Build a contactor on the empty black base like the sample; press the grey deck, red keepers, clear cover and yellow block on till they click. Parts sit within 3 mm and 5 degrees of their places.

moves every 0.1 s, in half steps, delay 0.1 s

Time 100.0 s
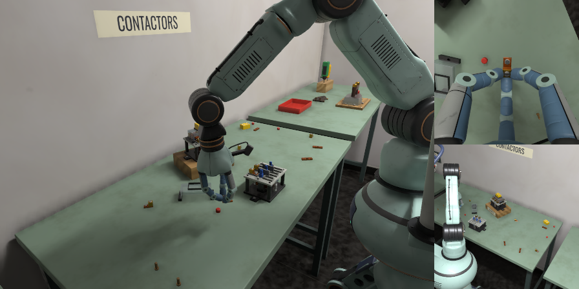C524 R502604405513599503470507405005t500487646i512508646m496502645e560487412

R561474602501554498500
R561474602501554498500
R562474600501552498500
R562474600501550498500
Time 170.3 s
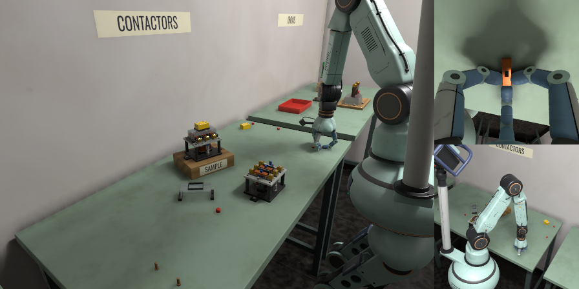C524 R611628521500600500573500569013t500485632i513508632m489506632e612482498

Ri496497498m501499499
hold
hold
R500488500
R498472499500498500500
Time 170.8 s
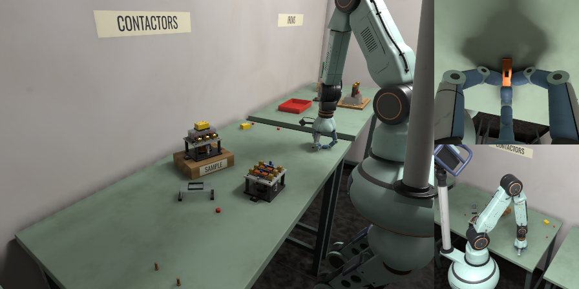C524 R610628521500600500573500569012t500485631i512508632m489506631e612482499

R489462491500490500500t500503499i497496498
R473460482500480500500
R446462479500464500500
R421468475499446502500t500503498
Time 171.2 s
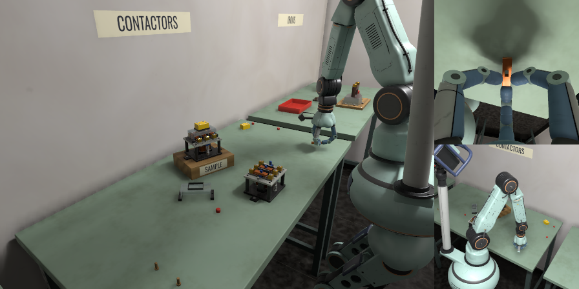C524 R608621519500600501567500574012t500485632i512508632m489506631e614476490

R404472467499432502500
R398474459500424503500
R401476452499422504500
R404478447498422503500i497495497m501500500
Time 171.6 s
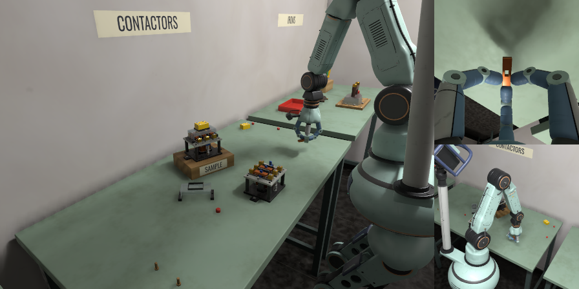C524 R589615512499600500526500597012t500485632i512508632m489506631e609473480

R413480443496422502500
R418480440495420504500
R424480435495422504500
R427478431498420503500
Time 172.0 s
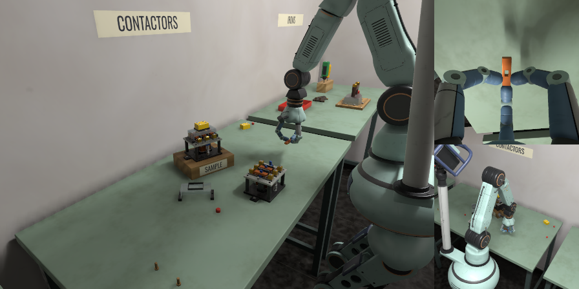C524 R570610500498600498468502595012t500485632i512508632m490506631e605473474

R435480427496420502500
R441480425496420502500
R447480424496422502500
R454480422496422499500
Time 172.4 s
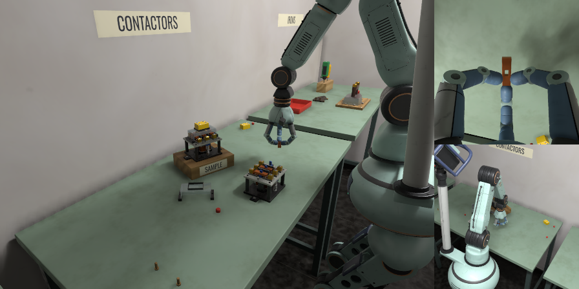C524 R555606485500600495419502559012t500485632i512508632m490506631e602472467

R459478418496422499500
R462478418496424499500i497495497m500500501
R464476415496424499500
R469480419496430499500
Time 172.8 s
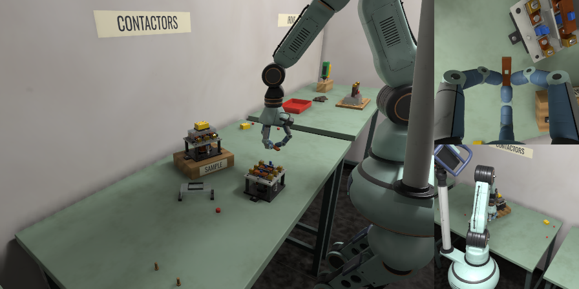C524 R546601467504600494400504504012t500485632i512507632m489506632e599472461

R471496435497446500500
R473514457497464500500
R481526478498482499500
R493526492
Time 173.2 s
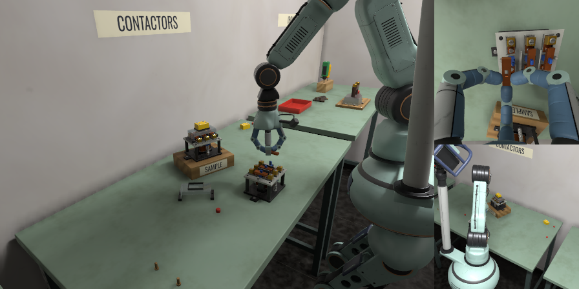C524 R540600453507600495407504463012t500485632i512507632m489506632e595474457

R498516499
hold
hold
R502500501
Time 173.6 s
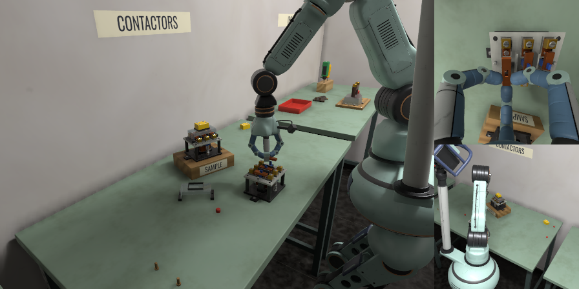C524 R539603452507600494408505461012t500485632i512507632m489506632e591476456

hold
R501502498506500499500
R498504496511500499500
R498504496510500500500
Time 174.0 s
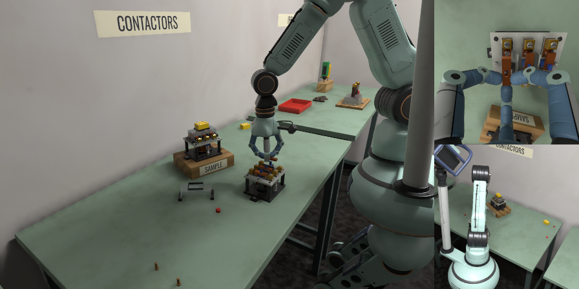C524 R539604452508600497408506461012t500485632i512507632m489506632e591476456

R500504497507500500500
R501506498504500501500
R500508500
R500510500
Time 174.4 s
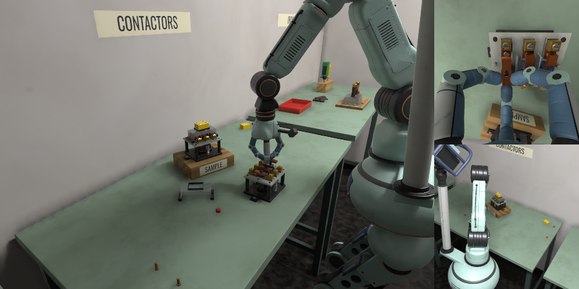C524 R539605452508600502408508461012t500485632i512507632m489506632e590476455

R500510500
hold
Ri497496497m503499497
hold
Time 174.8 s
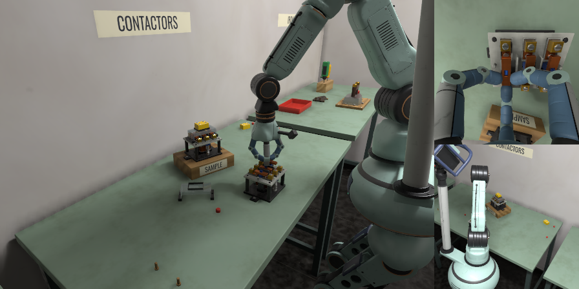C524 R539606452507600502408507461012t500485632i512507632m489506632e589477455

Rm501500499
Rt500503498i498497498
Rt500501499i499499499
Rt500499500i501501500m499500500
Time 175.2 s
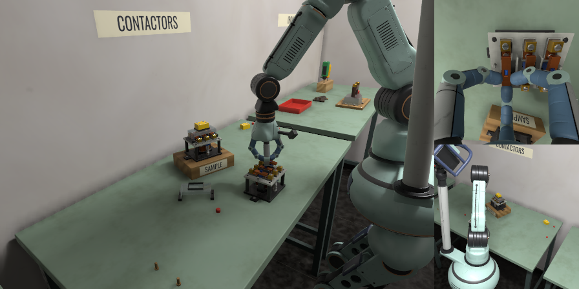C524 R539606452507600502408507461012t500485632i512507632m490506631e589477455

Rt500496500i503502500m497502500
hold
Rt500498500
Ri502501501
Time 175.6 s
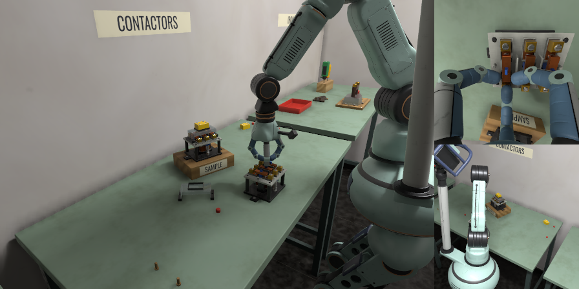C524 R539606452507600502408507461017t500481632i514508631m488507631e589477455

Ri502501501
Ri503501501
hold
hold
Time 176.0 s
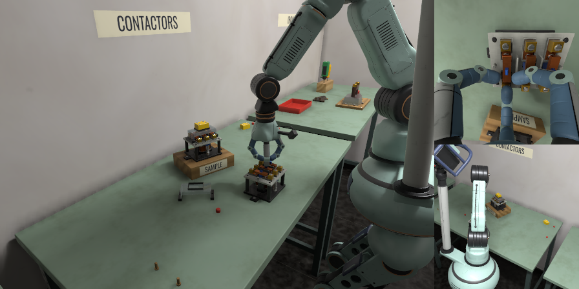C524 R539606452507600502408507461018t500481632i515509631m487508631e589477455

R502488501i502501502
R504474505i503501502m499500500
R507468518500504500500i501500500m497501500
R512472537500508500500m497501501
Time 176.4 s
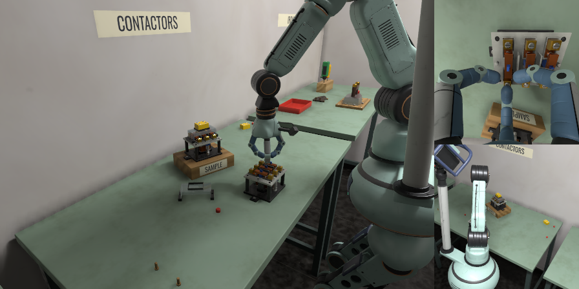C524 R539603452507600502408507461020t500481632i517510633m487508631e591475455

R517486563500512500500i499500499
R524498584500518500500i499500500
R529508600499526502500m499501501
R532514613500532503500
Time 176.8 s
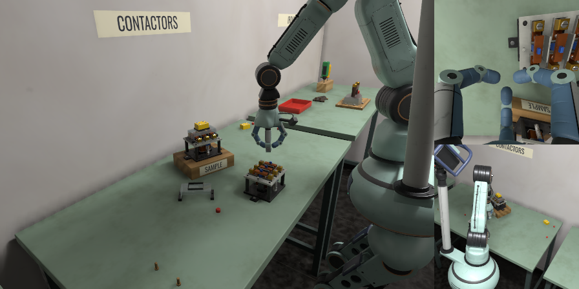C524 R543600467507600500404507472022t500481632i517509632m484509632e596473459

R536516618502536501500
R535516615502538501500
R534514617502540501500
R534514617503540502500
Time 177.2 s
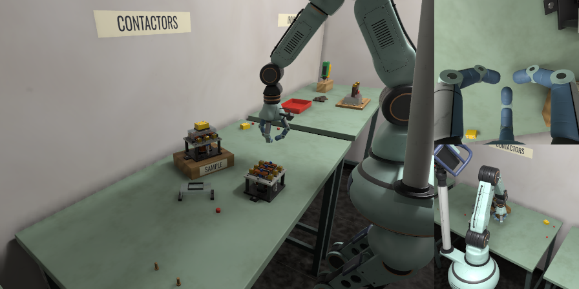C524 R551604492505600498400505499022t500481632i516509632m484509633e598474468

R534516617504542501500
R534516617503544500500
R534516617502544501500
R534516617503542502500
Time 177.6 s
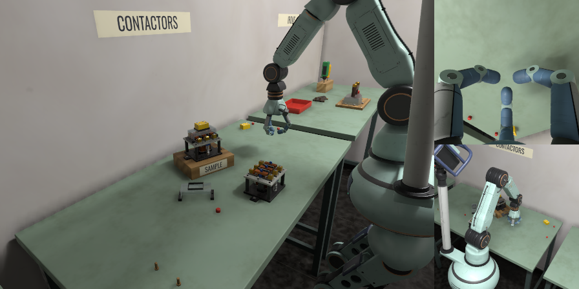C524 R558607517503600497405504531022t500481632i516509632m484510633e598478480

R534516617504542501500
R534514614504542501500
R534514614504540501500
R534516617504538501500
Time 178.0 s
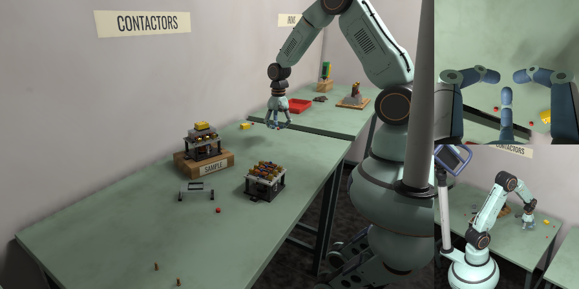C524 R566610542501600498419502559022t500481632i516509632m484510633e599484493

R534516617502536501500
R534516614502534501500
R529518603504528501500
R524522587504522501500
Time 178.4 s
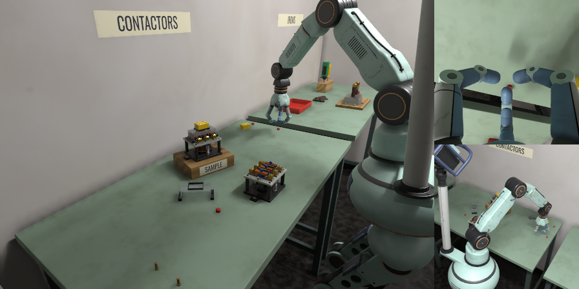C524 R573614567500600498437502578022t500481632i516509632m484510633e601493507

R519528565503516500500
R512532540503510500500
R504532518
R501526506502502501500
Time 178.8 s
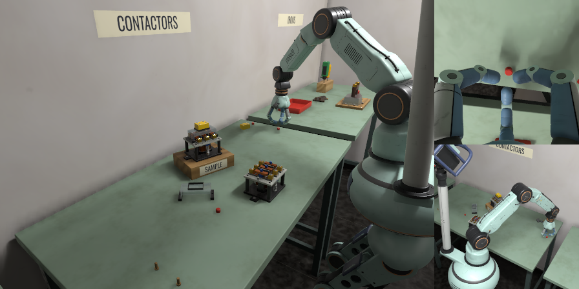C524 R577620580500600500446500584022t500481632i516509632m484510633e602502516

R499516502
hold
R500500500
hold
R500502500
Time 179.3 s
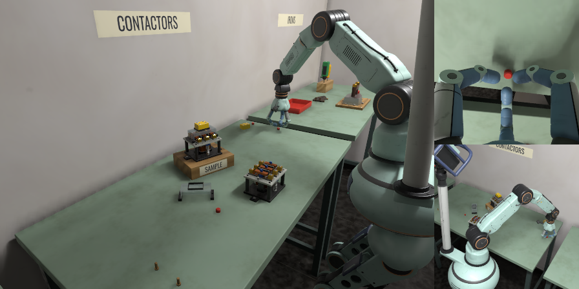C524 R577623580500600500446500584022t500481632i516509632m484510633e602504518

R499508502
R498514503
R499516504
R500516503
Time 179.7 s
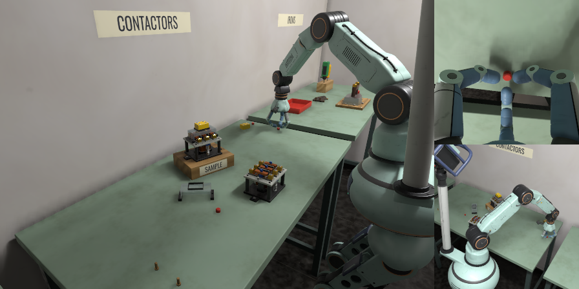C524 R577625581500600500446500584022t500481632i516509632m484510633e601506518

R500514500
R498512499
hold
R500502500
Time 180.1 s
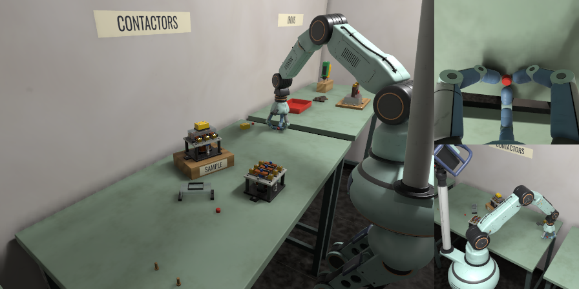C524 R577627581500600500446500584022t500481632i516509632m484510633e601507520

Rt500505500i496498500m504497500
hold
Rt500504500i496498500m504497500
Rt500504500i496497500m505498500
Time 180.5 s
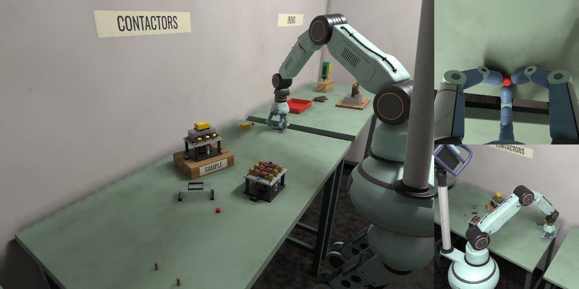C524 R577628581500600500446500584014t500486632i513508633m487507633e601508520

Rt500504500i496497500m505498500
Rt500500499i498499498m502499498
Rt500502497i495497495m505497495
Rt500505496i492495493m508495493
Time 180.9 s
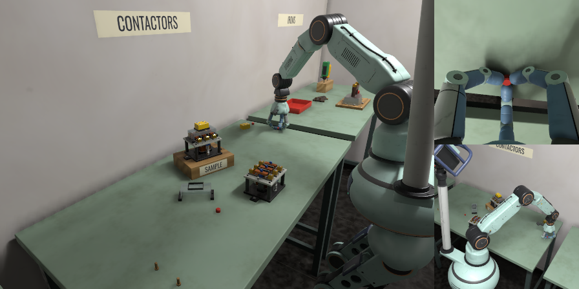C524 R577627581500600500446500584011t500487632i512507633m489506633e601508520

Ri492496494
Rt500505497
hold
hold
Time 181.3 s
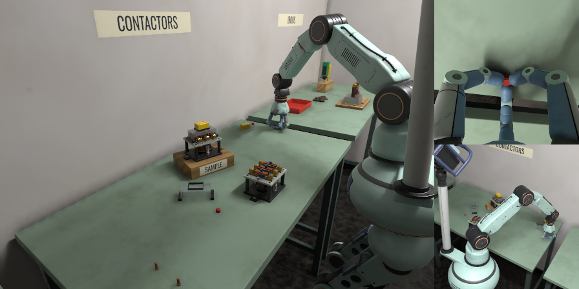C524 R577627581500600500446500584010t500487632i511506632m489506632e601508520

R500486500
R500472497
R496464482500496500500
R490462464500492500500
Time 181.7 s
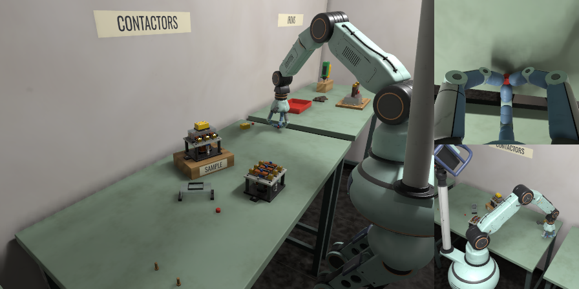C524 R577624580500600500446500584009t500487632i511506632m490506632e601506519

R481466440500488500500
R474474419498482499500
R468478400498476499500
R465480388498474499500
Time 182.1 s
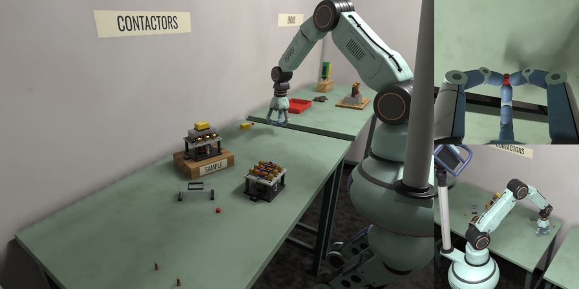C524 R572617566500600500437500578009t500487632i511506632m490506632e600496510

R464480382500470500500
R463480384499466502500
R463480384497464500500
R463480384498464499500
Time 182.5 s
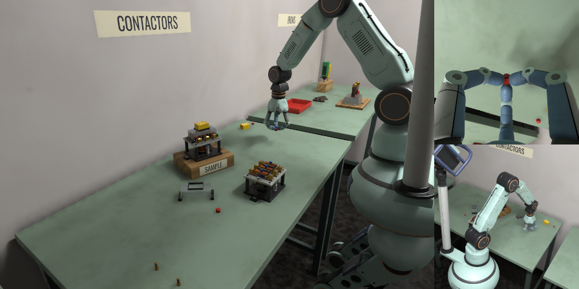C524 R564613540500600500420499561009t500487632i511506632m490506632e598485495

R463480384498464499500
R463480384497462500500
R462480385497462500500
R463480384498460499500
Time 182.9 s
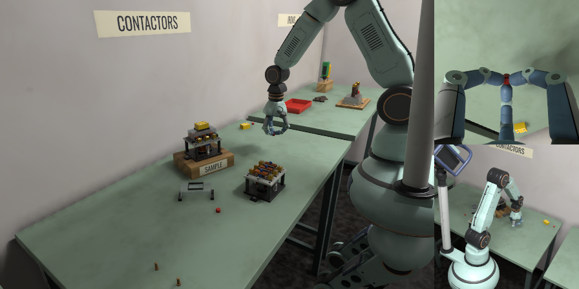C524 R556608515500600500407500536009t500487632i511506632m490506632e598478481

R463480381498460499500
R463480381497462500500
R461480382497462500500t500505496i493495495m506495495
R460480384497462500500
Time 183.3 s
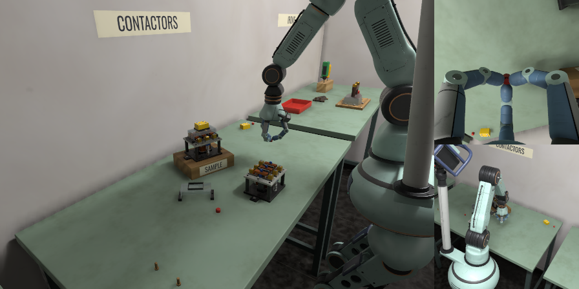C524 R548604489501600500400501507009t500487632i511506632m490506632e599474469

R462480385497466500500
R463480384497466500500
R461480382497468500500
R461480382498470499500
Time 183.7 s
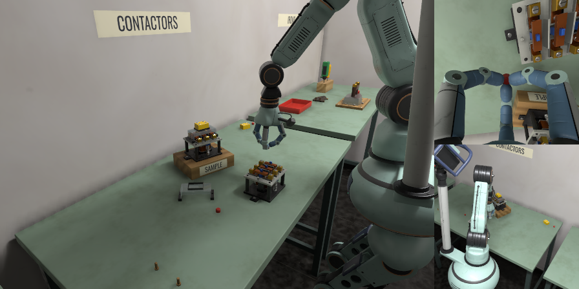C524 R541599464501600500402501481009t500487631i511506632m490505632e599472460

R464484392498474499500
R468492407497480500500
R476506429497486500500
R482520451497492500500
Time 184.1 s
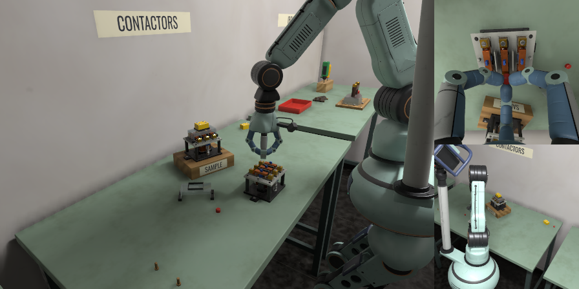C524 R534597442501600500407501464009t500487631i511506632m490505632e595473452

R489528474497496500500
R497526490
R500516497
hold
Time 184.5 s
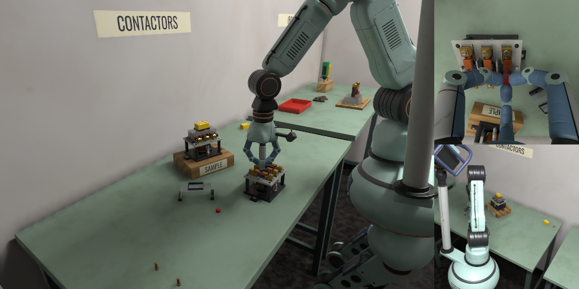C524 R532602437501600499408501461009t500487631i511506632m490505632e590476450

hold
hold
R500506500502500501500
R500510500
R498512499
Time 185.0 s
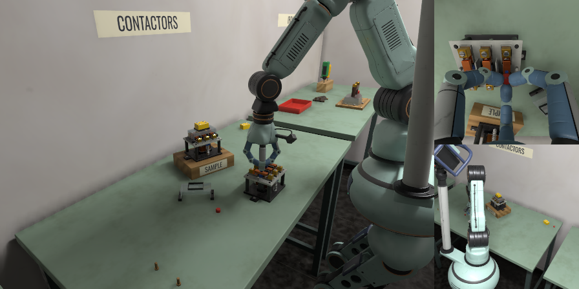C524 R532603437501600500408500461009t500487631i511506632m490505632e589476450

R497510500
R499508502
R500508500m505495496
hold
